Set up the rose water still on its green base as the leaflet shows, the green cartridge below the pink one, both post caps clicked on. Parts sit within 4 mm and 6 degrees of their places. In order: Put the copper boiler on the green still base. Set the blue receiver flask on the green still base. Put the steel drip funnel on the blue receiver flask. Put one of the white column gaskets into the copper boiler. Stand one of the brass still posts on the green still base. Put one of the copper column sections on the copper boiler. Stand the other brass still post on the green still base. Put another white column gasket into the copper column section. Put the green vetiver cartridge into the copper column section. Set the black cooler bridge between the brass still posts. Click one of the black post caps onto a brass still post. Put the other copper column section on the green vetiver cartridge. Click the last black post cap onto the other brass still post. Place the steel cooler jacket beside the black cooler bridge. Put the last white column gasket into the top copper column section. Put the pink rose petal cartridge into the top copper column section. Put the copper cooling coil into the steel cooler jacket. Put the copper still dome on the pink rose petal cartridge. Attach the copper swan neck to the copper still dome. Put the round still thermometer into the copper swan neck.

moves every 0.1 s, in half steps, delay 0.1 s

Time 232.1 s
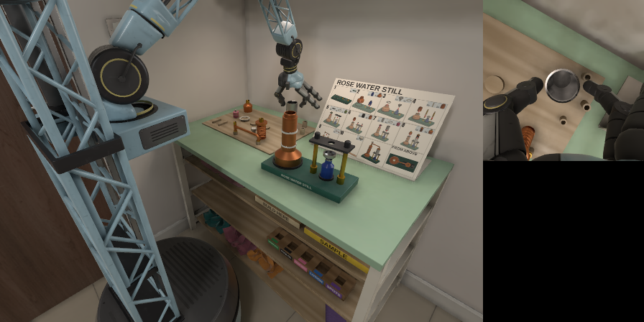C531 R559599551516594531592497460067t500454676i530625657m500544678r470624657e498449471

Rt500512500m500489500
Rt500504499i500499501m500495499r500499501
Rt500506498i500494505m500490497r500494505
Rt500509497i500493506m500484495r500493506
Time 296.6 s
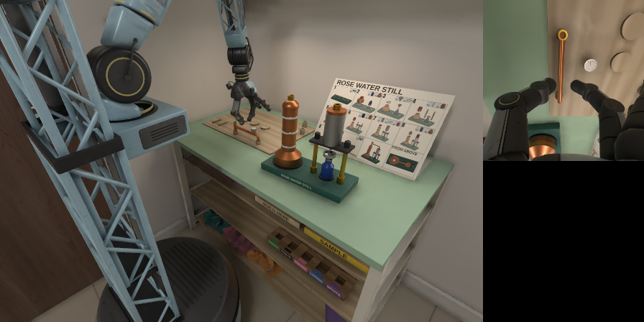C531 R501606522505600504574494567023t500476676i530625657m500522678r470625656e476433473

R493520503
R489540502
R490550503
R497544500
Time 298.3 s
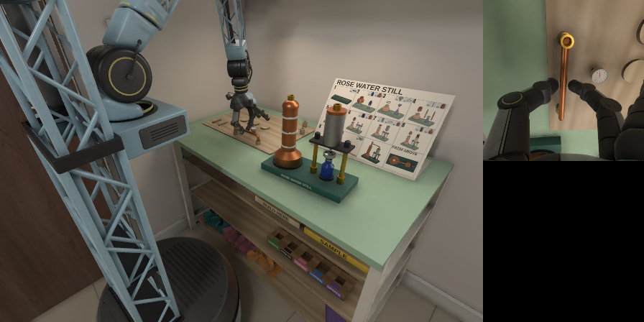C531 R500618522505600504574494567014t500480676i530625657m500517678r470625656e478440483

Rt500505500m500495500
Rt500501499m500498499r500499501
Rt500504498i500495504m500493497r500495505
Ri500493506r500493506
R500498500t500506498i500493506m500492497r500493506
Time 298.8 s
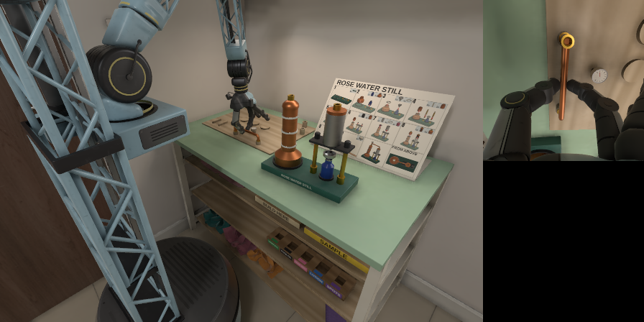C531 R500618522505600504574494567008t500483676i530624658m500515678r470624657e478440483

R500492500i500492506r500492506
R500484500i500492506r500492506
R500480500i500492506r500492506
R500474500i500492505r500492505
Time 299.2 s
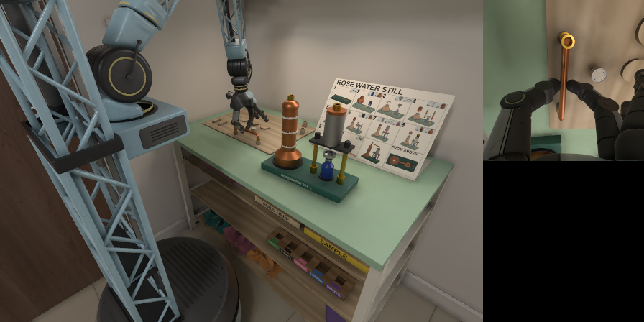C531 R500616522505600504574494567007t500483676i530614665m500514678r470615665e478439482

R500466500i500492505r500493504
R500468500
R500482500i500494503r500494503
hold
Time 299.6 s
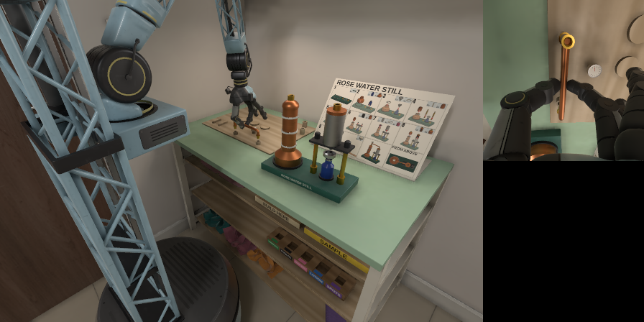C531 R500610522505600504574494567007t500484676i530605671m500514678r470606671e476435478

Ri500496502r500495503
hold
R502496497
R514482483
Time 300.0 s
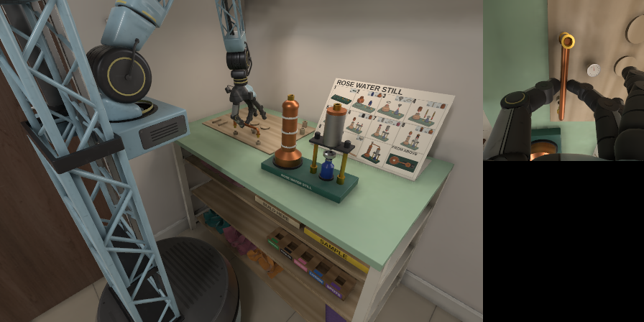C531 R500610522505600504574494567007t500484676i530601673m500514678r470601674e476435477

R529464466502500501500
R545446451
R553436442500498500500
R558428436e503462399
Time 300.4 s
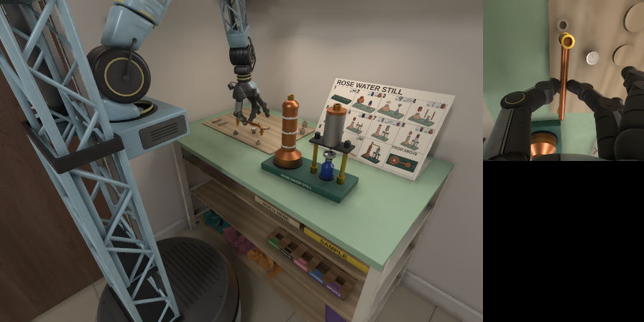C531 R505604517505600505574493567007t500484676i530600674m500514678r470600674e477431468

R560426433500498500500e498464396
R565424429e490466400
R564422430500498500500
R562422434
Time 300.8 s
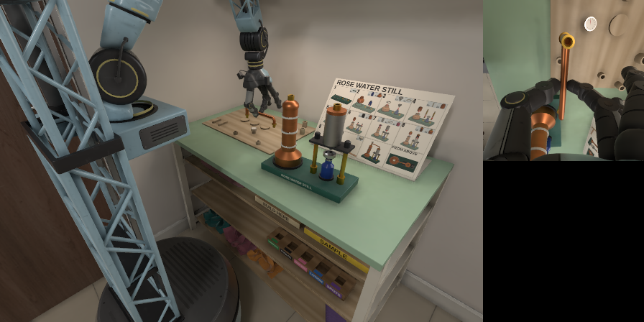C531 R517589503505600505573493568007t500484676i530600674m500514678r470600674e476423448

R563424432499498502500
R564424430499498502500
R563424432500498500500
R560424430500498500500
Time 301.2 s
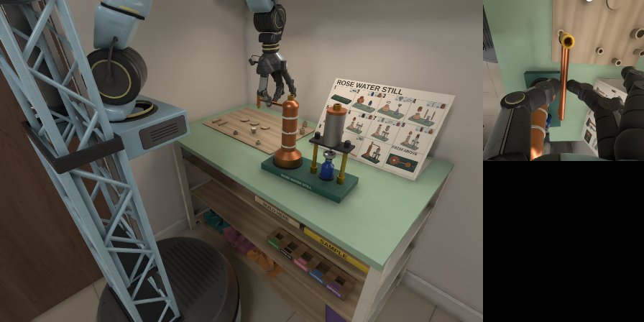C531 R530573489505600505572493569007t500484676i530600674m500514678r470600674e470418434

R558424426500498500500
R554428421
R550428420500498500500
R547434413
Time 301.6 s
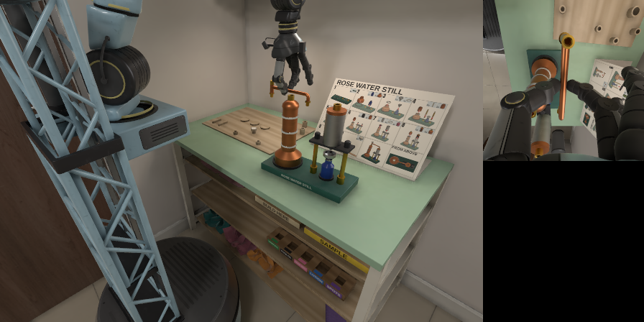C531 R541558474505600505571493570007t500484676i530600674m500514678r470600674e463414425

R548440409498498499500
R543452408
R537464413497498500500
R532478424
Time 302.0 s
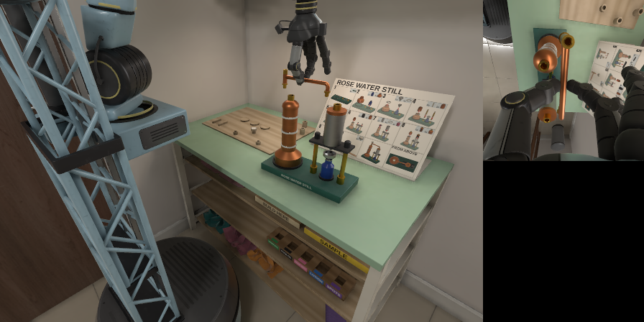C531 R550546456506600505570492571007t500484676i530600674m500514678r470600674e457412420

R526488440500500500500
R516494464500500500500
hold
R500500500
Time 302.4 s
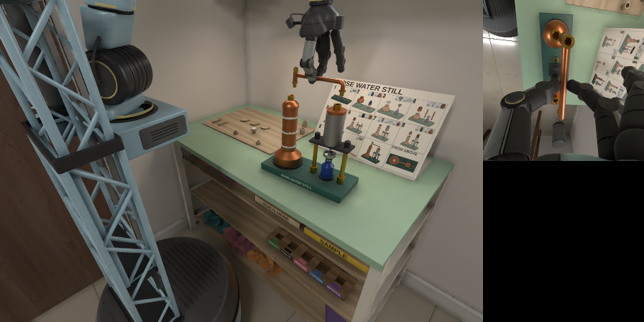C531 R556542444505600505570493571007t500484676i530600674m500514678r470600674e457412416

hold
hold
R489508495498500499500
R481518492
